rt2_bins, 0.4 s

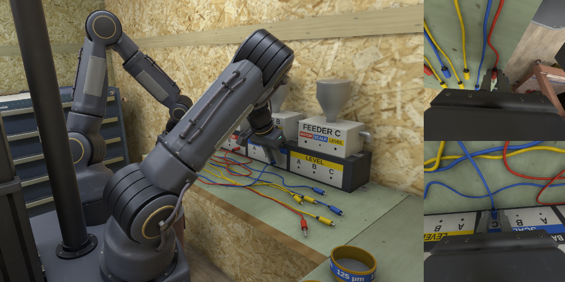R 585 -48 818, 43 1 -90, -2 100 0, 22. L 347 239 795, -7 42 -91, -98 -18 0, 12. Base. Camera -126 -678 1180, 56 77 -30, 80 -60 -5

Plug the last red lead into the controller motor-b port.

0 124 128 134 128 128 128 205 128 128 134 128 129 126 255 128 128 128
